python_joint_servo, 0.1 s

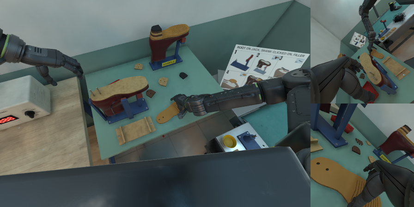R joints 74 49 -124 114 4 -43 93, 435 -152 39, 4 3 -100, 92 38 5, 61, tips 12 -11 103, 13 89 104, 5 37 62, -8 34 56, -18 32 50. L joints -36 104 40 120 125 -57 -42, 410 250 346, 0 0 -100, -30 95 0, 66, tips 13 0 105, 18 -79 105, 3 -79 105, -10 -79 102, -23 -80 90. Torso joints 859. Base. Head -5 61. Camera 119 -6 662, 48 -5 -87, -10 -100 0
right.servo_j([1.289, 0.857, -2.167, 1.990, 0.075, -0.746, 1.619])
right.gripper.move(0.061)
right.move_thumb(0.012, -0.011, 0.103)
right.move_index(0.013, 0.089, 0.104)
right.move_middle(0.005, 0.037, 0.062)
right.move_ring(-0.008, 0.034, 0.056)
right.move_little(-0.018, 0.032, 0.050)
left.servo_j([-0.628, 1.822, 0.699, 2.088, 2.186, -1.003, -0.731])
left.gripper.move(0.066)
left.move_thumb(0.013, 0.000, 0.105)
left.move_index(0.018, -0.079, 0.105)
left.move_middle(0.003, -0.079, 0.105)
left.move_ring(-0.010, -0.079, 0.102)
left.move_little(-0.023, -0.080, 0.090)
torso.move(0.859)
base.move(0.000, 0.000, 0.000)
head.move(-0.095, 1.060)

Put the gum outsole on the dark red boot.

right.servo_j([1.228, 0.810, -2.160, 1.906, 0.058, -0.728, 1.626])
right.move_thumb(0.012, -0.011, 0.104)
right.move_little(-0.018, 0.032, 0.051)
left.servo_j([-0.627, 1.821, 0.698, 2.090, 2.185, -1.004, -0.730])
